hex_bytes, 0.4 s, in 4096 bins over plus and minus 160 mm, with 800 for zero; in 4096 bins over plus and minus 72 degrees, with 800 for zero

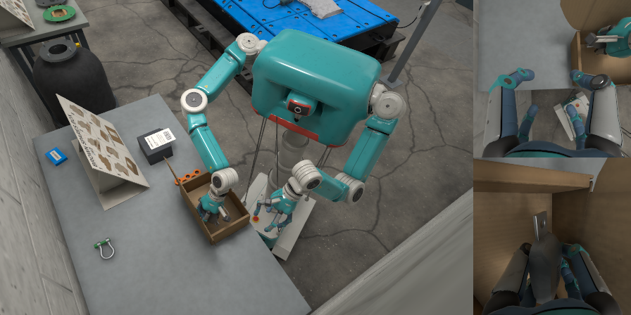R -70 1051 497, -33 92 -21, -93 -28 25, 0, tips 0 -5 119, 4 0 118, 0 6 118, -5 0 120. L 147 916 432, -43 87 -24, -89 -36 29, 73, tips 0 43 123, 44 0 123, 0 -43 123, -43 0 123. Base. Camera 1953, 4 80 60, 100 -5 0

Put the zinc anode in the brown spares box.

79B79B948800800800FFF8008008008008008008008008008008008008008008008008008006B5800800800800800800800800800800800800800800800
